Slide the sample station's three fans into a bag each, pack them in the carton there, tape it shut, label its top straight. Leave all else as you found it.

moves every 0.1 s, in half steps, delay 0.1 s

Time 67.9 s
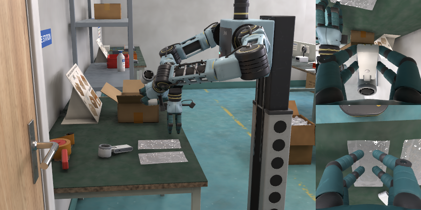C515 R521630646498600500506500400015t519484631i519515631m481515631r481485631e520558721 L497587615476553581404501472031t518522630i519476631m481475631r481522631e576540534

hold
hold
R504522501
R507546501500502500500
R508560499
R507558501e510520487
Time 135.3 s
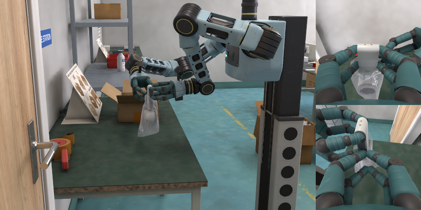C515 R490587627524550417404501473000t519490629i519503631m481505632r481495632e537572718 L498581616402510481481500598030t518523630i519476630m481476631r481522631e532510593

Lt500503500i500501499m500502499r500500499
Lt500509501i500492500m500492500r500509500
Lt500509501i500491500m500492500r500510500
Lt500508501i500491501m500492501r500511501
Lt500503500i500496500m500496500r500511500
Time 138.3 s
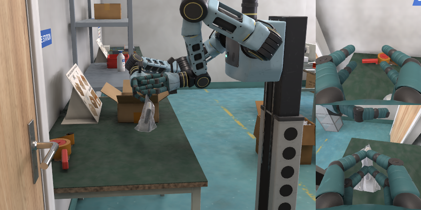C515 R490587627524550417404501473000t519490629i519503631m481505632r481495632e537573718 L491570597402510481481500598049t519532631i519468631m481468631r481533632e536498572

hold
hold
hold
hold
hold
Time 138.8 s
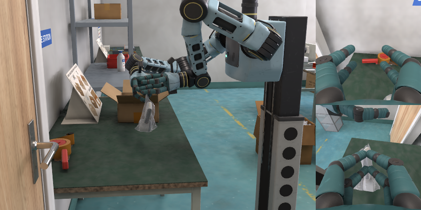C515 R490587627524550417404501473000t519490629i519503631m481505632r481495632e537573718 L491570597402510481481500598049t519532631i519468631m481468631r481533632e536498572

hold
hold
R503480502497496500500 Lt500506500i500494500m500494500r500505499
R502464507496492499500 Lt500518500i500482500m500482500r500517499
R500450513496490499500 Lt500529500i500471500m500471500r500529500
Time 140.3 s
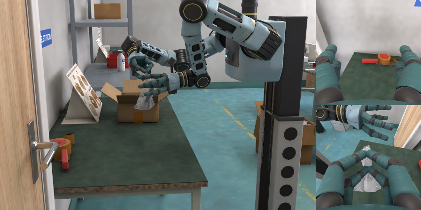C515 R490564649530552420406501465000t519490629i519503631m481505632r481495632e535562727 L490571596404511473472491596112t519566631i519434631m481434631r481566631e535500571

R504450636521506506500 L493520487546454506500
R506452650522506507500 L494520485549452506500
R507456659522506507500 L494520485549452506500
R508460664522504507500 L494520485548452504500
R508466664522504507500e541444561 L495520483548452504500
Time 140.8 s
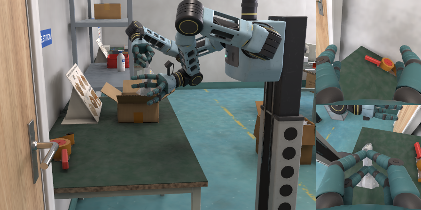C515 R490557676524563427405500469000t519490629i519504631m481505632r481495632e542554741 L489575593415520451447464577112t519566631i519434631m481434631r481566631e531510566

R507474661523506506500e545438559 L495520483548452504500
R510484658525508504500e546438554 L494520482549452506500
R510492661526512503500 L494520482549454506500
R513502664528516500500e549450541 L494520482549454506500e500516484
R512510668531520499500e548452536 L492518484548454504500e501510486
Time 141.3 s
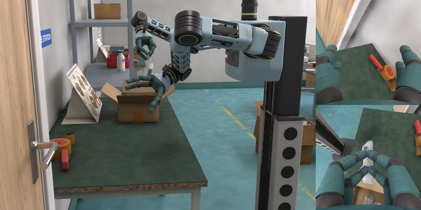C515 R491554708518575436403502475000t519490629i519504631m481505632r481495632e552542752 L487579590433537435429442540112t519566631i519434631m481434631r481566631e530517562

R514518669532522498500 L491518483548452504500e502500491
R514524666534522499500 L492518484549452506500e504496485
R516528658534522499500 L492518481549452506500
R514534641532518498500 L492518481549452506500
R512542624531516496500 L492518481549452506500
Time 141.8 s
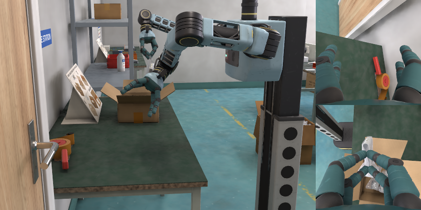C515 R493559740510586451401506491000t519490629i519503631m481505632r481495632e560536757 L486584587454557432426433495112t519566631i519434631m481434631r481566631e530518558

R508558609529510492500 L492518481548452504500
R509572599527506491500 L492520481548452504500
R508590590526504490500 L493518479548452504500
R507600582525504491500 L493520479549452506500
R507606569523502490500 L495518478549452506500
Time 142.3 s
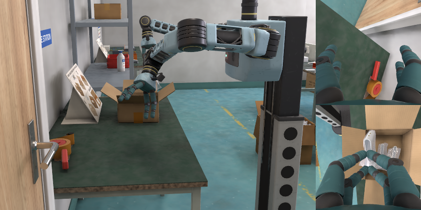C515 R494574760513593465401513497000t519490629i519504631m481505632r481495632e559537756 L484588584473577442437440450112t519566631i519434631m481434631r481566631e532522550

R507606556523502490500 L495520478549454506500
R506602538521500489500 L493518477549454506500
R506596525519500489500 L493520477549452506500
R504590514517498488500 L492518478549452506500
R504586508514498488500 L495520478549452506500
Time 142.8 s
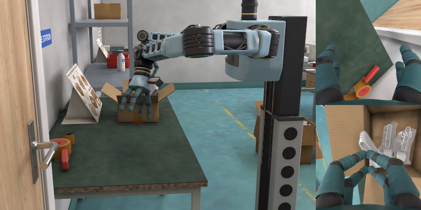C515 R495595769521595477402521500000t519490629i519504631m481505632r481495632e556542754 L483593580487593467464464414112t519566631i519434631m481434631r481566631e537527540

R503580505513498487500e472520478 L495520478549452506500
R502574497511498489500e471522479 L495520478549452506500
R502566478509498489500 L495520478548452504500
R502562456504498488500 L495520478546456503500
R501558434501500488500 L498514483533468503500
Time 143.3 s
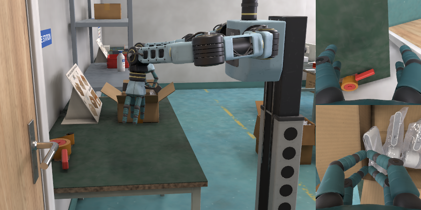C515 R495609767529594482404529500000t519490629i519504631m481505632r481495632e551547750 L481597577490599492492491401112t519566631i519434631m481434631r481566631e544532531

R501556422501500488500 L499508489520482503500
R501552422500500490500 L501502496509492502500
R502550430501500493500
R502546440499500494500
R501544444499500494500
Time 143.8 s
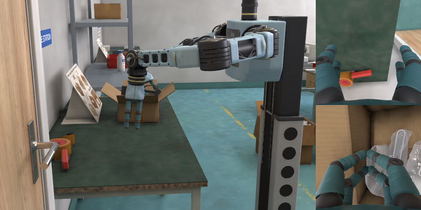C515 R495620752535592483407536500000t519490629i519504631m481505632r481495632e550552748 L481598576490599500500500400112t519566631i519434631m481434631r481566631e546534528

R501542450
R502538456
R502530466500500497500
R503520477
R503510487
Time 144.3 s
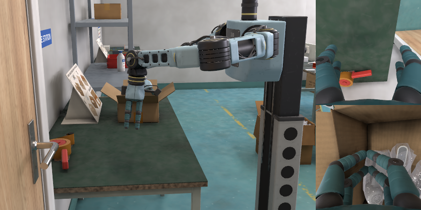C515 R495627745537591483407538500000t519490629i519504631m481505632r481495632e548556744 L481598576490599500500500400112t519566631i519434631m481434631r481566631e546534528

hold
hold
hold
Ri500483490r500522488
Rt500505498i500489493m500485491r500515491
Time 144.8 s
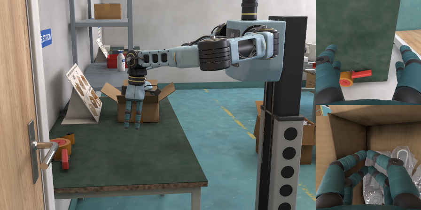C515 R495627745538591483408538500000t519490629i519504631m481505632r481495632e548557744 L481598576490599500500500400112t519566631i519434631m481434631r481566631e546534528

Rt500498500i500502498m500500496r500501496
Rt500494502i500511500m500510499r500491499
Rt500493503i500512501m500510500r500490500
Rt500495502
hold
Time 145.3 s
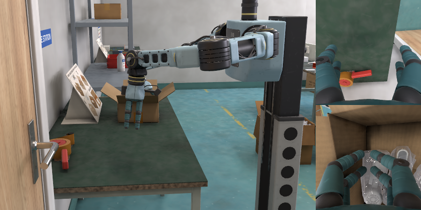C515 R495627745538591483408538500014t519484632i519514631m481514631r481486631e548557744 L481598576490599500500500400112t519566631i519434631m481434631r481566631e546534528

Ri500502500m500502500r500498500
hold
hold
R501496498
R497478498
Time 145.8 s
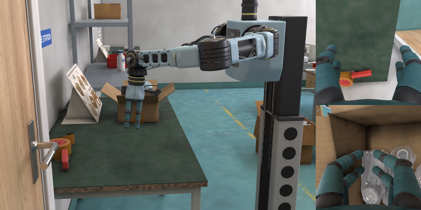C515 R495627745538591483408538500016t519484632i519516631m481516631r481484631e547556744 L481598576490599500500500400112t519566631i519434631m481434631r481566631e546534528

R491454498
R486426499
R480404499
R476386499
R474374497500498500500
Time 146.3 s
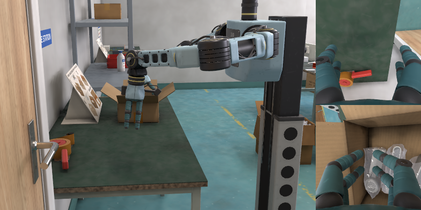C515 R491614745537591483407538500016t519483632i519516631m481516631r481484631e546552745 L481598576490599500500500400112t519566631i519434631m481434631r481566631e546534528

R480374489501486506500e489456507
R489382481499470514500
R500400472499446524500
R509416466498426532500
R514428460496414538500
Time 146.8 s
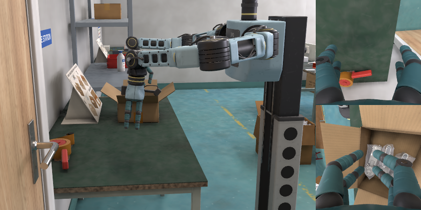C515 R488592742530595491406527478016t519483632i519516631m481516631r481484631e549545750 L481598576490599500500500400112t519566631i519434631m481434631r481566631e546534528

R518434455496408540500
R520442449496406540500
R522450446496404540500
R524460437495404532500
R525470430495402522500
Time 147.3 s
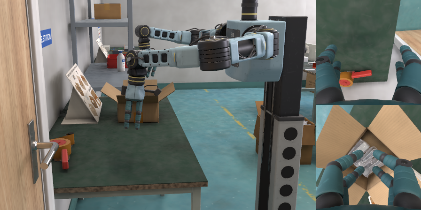C515 R491581733505600501434504425016t519483632i519516631m481516631r481484631e560539757 L481598576490599500500500400112t519566631i519434631m481434631r481566631e546534528

R525482420496398512500
R527494414496396505500
R526502409497396500500
R528508407498396499500
R528512407500396500500e470518484
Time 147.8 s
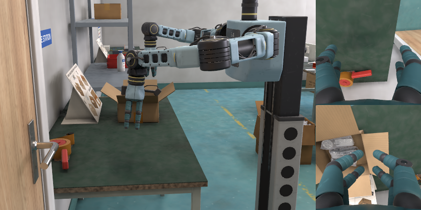C515 R495580716500600500498500400016t519483632i519516631m481516631r481484631e559539756 L481598576490599500500500400112t519566631i519434631m481434631r481566631e546534528

R528514407500398500500e466518481
R528520410500398500500
R530526414498398499500
R529534421496396502500
R529542428493396502500
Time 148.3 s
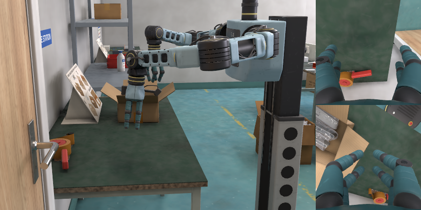C515 R500584699500600500564500423016t519483632i519516631m481516631r481484631e553543752 L481598576490599500500500400112t519566631i519434631m481434631r481566631e546534528

R529550434492398504500
R528558438492398504500
R529562441492398504500
R528560446492402504500
R521544461493428502500
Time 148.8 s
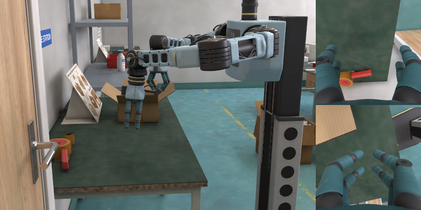C515 R506597685500600494599500488016t519483632i519516631m481516631r481484631e551549750 L481598576490599500500500400112t519566631i519434631m481434631r481566631e546534528

hold
hold
hold
hold
hold
hold
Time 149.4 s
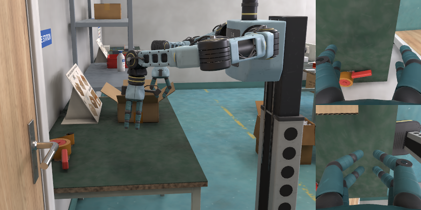C515 R507599683500600493600500500016t519483632i519516631m481516631r481484631e551550749 L481598576490599500500500400112t519566631i519434631m481434631r481566631e546534528

hold
R503494500e497490500 L503494500
R503482500e496478499 L503480500e499482502
R503462500e496464499 L503462500e499466502
R503446500e497456498 L503444500e499454502
R503438500e497448498 L501438498e499446502
R503438500e497446498 L501438498e499444502
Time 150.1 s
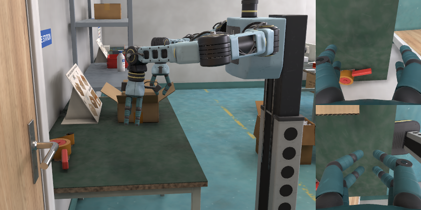C515 R507593683500600493600500500016t519483632i519516631m481516631r481484631e551543750 L481592576490599500500500400112t519566631i519434631m481434631r481566631e546527528

R502448501e497448498 L501448498e498446503
R502466501e500458497 L503464500e498458503
hold
hold
L502498501
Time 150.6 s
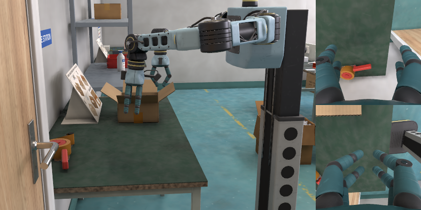C515 R507585684500600493600500500016t519483632i519516631m481516631r481484631e551536750 L481584576490599500500500400112t519566631i519434631m481434631r481566631e546520528

hold
hold
hold
B500499500
B500495500
B500489500
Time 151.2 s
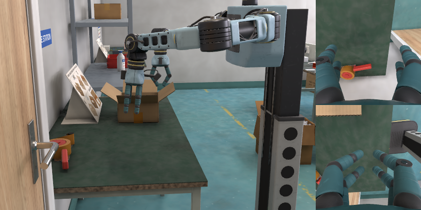C515 R507585684500600493600500500016t519483632i519516631m481516631r481484631e551536750 L481584576490599500500500400112t519566631i519434631m481434631r481566631e546520529

B501481500
R501500506 B501474500
B501467500
B501462500
B501456500
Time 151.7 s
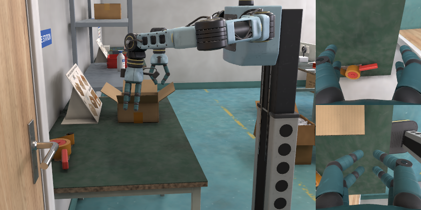C515 R505585699500600493600500500016t519483632i519516631m481516631r481484631e549536765 L479584591490599500500500400112t519566631i519434631m481434631r481566631e544520544

B502451499
B502446499
B502442500
B502438500
L503498502 B502436500
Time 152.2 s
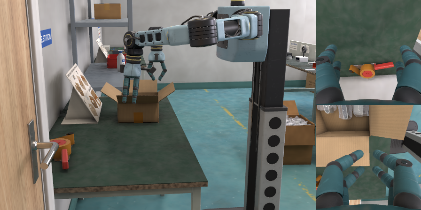C515 R501585728500600493600500500016t519483632i519516631m481516631r481484631e546536794 L476584620490599500500500400112t519566631i519434631m481434631r481566631e541520573

B502434500
B502433500
B502432499
B502432499
B502433500
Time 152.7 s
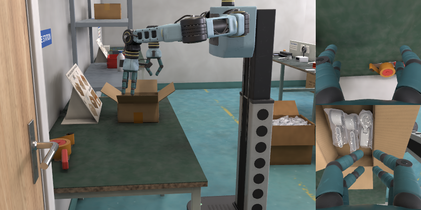C515 R498585764500600493600500499016t519483632i519516631m481516631r481484631e542536830 L472584656490599500500500400112t519566631i519434631m481434631r481566631e537520609

B502435500
B502437500
B502440499
B501444499
B501449500
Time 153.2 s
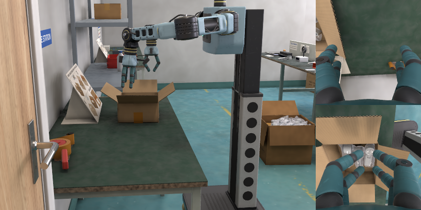C515 R494585797500600492600500499016t519483632i519516631m481516631r481484631e539536863 L468584690490599500500500400112t519566631i519434631m481434631r481566631e533520641

B502454500
B502459500
B501465500
B500471500
B500478500
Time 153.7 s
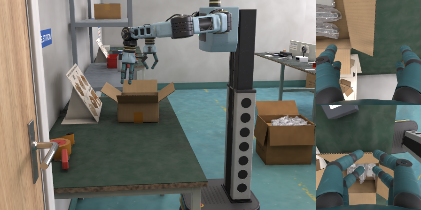C515 R491585818500600492600500499016t519483632i519516631m481516631r481484631e537536883 L465584710490599500500499400112t519566631i519434631m481434631r481566631e531520662

B501485500
B501492500
hold
hold
hold
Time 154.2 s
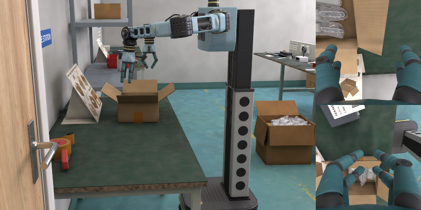C515 R491585821500600493600500499016t519483632i519516631m481516631r481484631e536536887 L465584714490599500500500400112t519566631i519434631m481434631r481566631e530520666

hold
hold
hold
hold
hold
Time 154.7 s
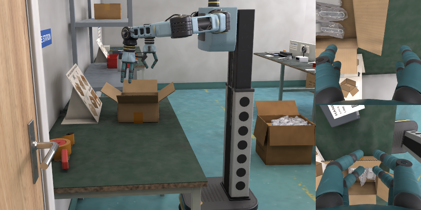C515 R491585821500600493600500499016t519483632i519516631m481516631r481484631e536536887 L465584714490599500500500400112t519566631i519434631m481434631r481566631e530520666

hold
R501552498497500500500t500506500i500495500m500494500r500505500 L502540497502500501500
R500602500494500501500 L502582494504500501500
R500632497493498499500t500506500i500495500m500494500r500505500 L502608491506500499500
R498626496493498502500t500506500i500495500m500494500r500506500 L502606491507500501500
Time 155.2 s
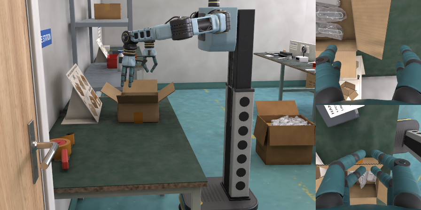C515 R491597821501600490600499500007t519489632i519512631m481511631r481488631e537539887 L465594713490599501500501400112t519566631i519434631m481434631r481566631e530524667

R499600494493498502500t500506500i500495500m500494500r500505500 L503590492
R500570487493498502500t500505500i500495500m500495500r500506500 L505574494506500502500
R501536470i500495500 L504552495506500502500
R503506448t500506498i500493498m500492497r500508497 L503534500507500501500
R503482428t500507496i500491496m500489495r500510495 L502512517507500501500
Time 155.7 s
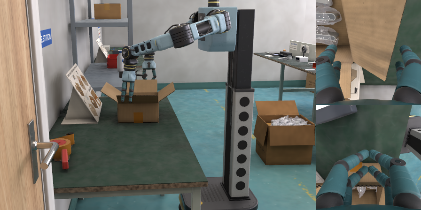C515 R490610817500599487600500501000t519494632i519507632m481506632r481493632e537545884 L465608713490599506500506400112t519566631i519434631m481434631r481566631e531530667

R503466416502500501500t500503498i500496498m500495498r500505498 L501494537507500501500e487498513
R502458410504500501500t500503499m500495498 L502476558506500502500e481490518
R503458406506500499500t500504498i500494497m500493497r500506497 L503464571
R503468406t500504498i500495497m500494497r500506497 L502460578500500500500
R502480407t500503498r500505497 L501462585498500499500t500497502r500497501
